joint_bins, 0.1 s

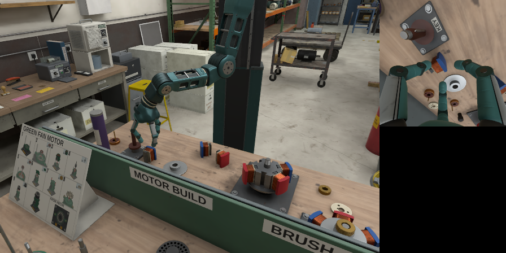R joints 50 9 83 -22 -58 -143, 320 -337 853, 0 1 -100, -17 99 1, 55, tips 0 -36 152, 31 18 153, -31 18 152. Torso joints 809. Base. Camera 1159 -12 1383, -87 -17 -47, -17 98 -3

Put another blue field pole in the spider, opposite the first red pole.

128 128 124 127 131 130 95 128 128 128 128 128 128 128 128 128 128 128 128 128
